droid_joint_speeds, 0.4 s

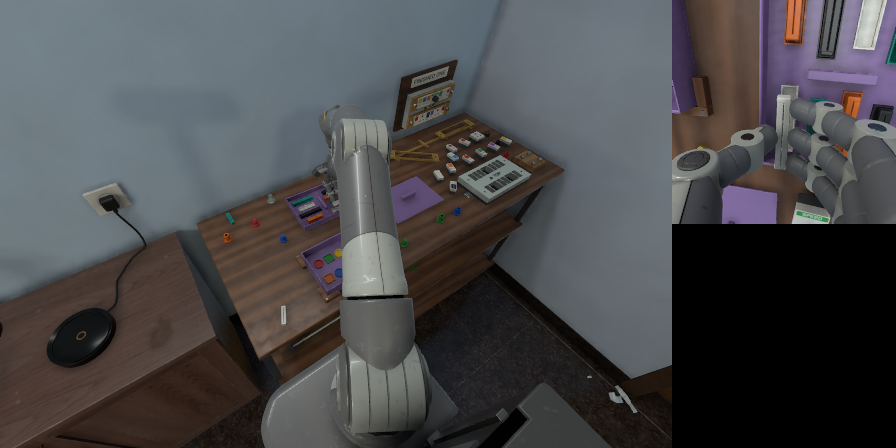R joints 31 64 6 57 -33 81 -44, 652 -341 62, -16 0 -99, 99 -4 -16, 9, tips 0 -18 175, 30 14 178, 0 14 178, -30 13 178. Torso joints 818. Base. Camera 5 113 843, 54 -36 -76, -55 -83 0

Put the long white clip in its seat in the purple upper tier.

[0.01, 0.02, 0.00, -0.03, 0.01, 0.02, 0.00, 1.00, 0.000, 0.000, 0.000, 0.000, 0.000, 0.000, 0.000, 0.000, 0.000, 0.000, 0.000, 0.000, 0.000, 0.000, 0.000, 0.000]
